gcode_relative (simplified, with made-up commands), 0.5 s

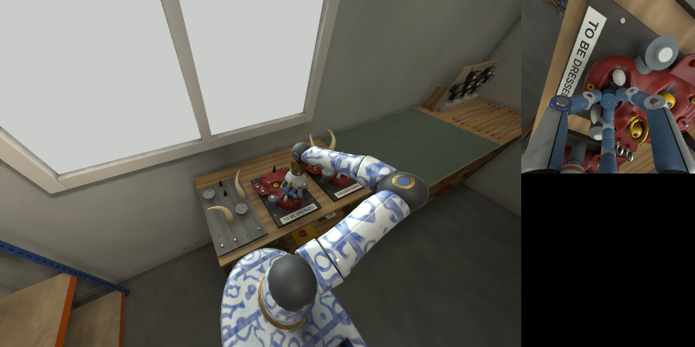R 381 -272 941, 0 0 -100, 100 -6 0, 24, tips 0 -19 146, 19 10 146, -16 10 146. Base. Camera 10 112 1611, 60 -34 -72, -49 -87 0

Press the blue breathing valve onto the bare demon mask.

G91 G1 X0.0 Y-0.1 Z2.9 A0.0 B0.0 C0.0 S27.4
M100 (thumb) 0.0 -1.6 0.1
M100 (index) 1.2 1.1 0.2
M100 (middle) -2.5 1.3 0.5
